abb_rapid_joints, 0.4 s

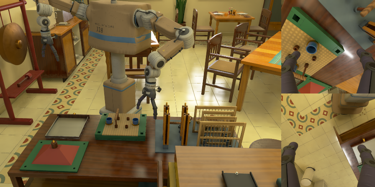R joints 126 41 -128 119 -67 17 73, 345 -302 329, -1 -1 -100, 0 100 -1, 126, tips 0 -74 146, 0 74 147. L joints 61 74 -91 106 -53 -17 10, 323 442 136, 18 -5 -98, 26 97 0, 124, tips 0 71 146, 0 -70 147. Torso joints 734. Base. Camera 1290 1042 854, -74 -49 -47, -55 84 -1
T_ROB_R: MoveAbsJ [125.7,40.9,-127.7,119.0,-66.7,16.9,72.8], vmax, fine, tool0;
T_ROB_R: g_MoveTo 126.1;
T_ROB_R: Set_thumb [0.0,-74.4,146.1];
T_ROB_R: Set_index [0.0,73.7,146.7];
T_ROB_L: MoveAbsJ [61.4,74.2,-90.7,105.5,-53.2,-16.8,9.9], vmax, fine, tool0;
T_ROB_L: g_MoveTo 124.0;
T_ROB_L: Set_thumb [0.0,70.8,146.1];
T_ROB_L: Set_index [0.0,-69.7,146.8];
Set_torso [734.0];
Set_base [0.0,0.0,0.0];

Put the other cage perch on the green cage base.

T_ROB_R: MoveAbsJ [125.6,40.8,-127.7,119.0,-66.7,16.9,72.8], vmax, fine, tool0;
T_ROB_R: Set_index [0.0,73.6,146.8];
T_ROB_L: MoveAbsJ [57.6,81.1,-90.4,103.2,-49.0,-15.0,18.2], vmax, fine, tool0;
T_ROB_L: g_MoveTo 123.3;
T_ROB_L: Set_thumb [0.0,70.7,146.2];
T_ROB_L: Set_index [0.0,-69.7,146.9];
